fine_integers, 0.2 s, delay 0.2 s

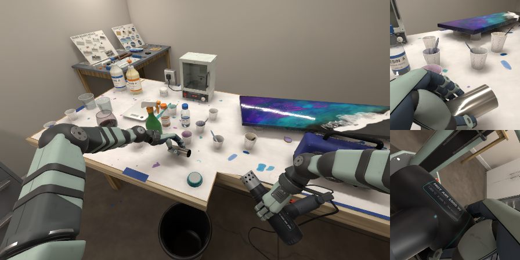R 447 -133 919, 22 2 -97, -81 57 -17, 59, tips 17 5 104, 19 83 106, 3 71 105, -12 67 104. L 607 250 916, -12 -70 -70, -98 17 0, 31, tips 13 -13 105, 20 -56 106, 4 -58 106, -10 -58 102. Base. Head 18 40. Camera 139 28 1469, 73 23 -65, 31 -95 0
44729,-13318,91911,-13680,25905,-1278,5913,1676,535,10420,1867,8296,10623,264,7122,10465,-1186,6728,10371,60657,24975,91589,15759,-18828,6628,3065,1323,-1341,10459,1974,-5577,10558,361,-5755,10561,-1037,-5846,10213,0,0,0,3125,6983

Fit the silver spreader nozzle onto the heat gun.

44574,-13383,92198,-13692,25874,-1440,4408,1693,5604,8670,1637,5799,10810,400,5865,10218,-1073,5985,10283,60370,21314,97018,14436,-21128,8324,1614,1523,-3841,9859,1674,-4077,10058,361,-4655,10161,-937,-5846,10213,-7,-2,-2,3116,6984
